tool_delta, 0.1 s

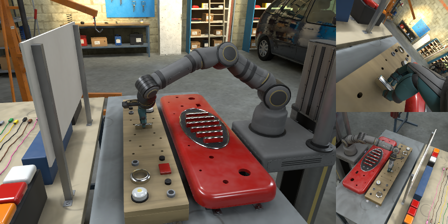R -100 445 886, 0 100 0, -17 0 99, 20, tips 12 23 104, 17 56 105, 3 56 105. Base. Camera 1374, 0 41 91, 100 0 0

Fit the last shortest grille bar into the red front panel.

R499500506500500500501t500500500i500499500m500500500 B500500500
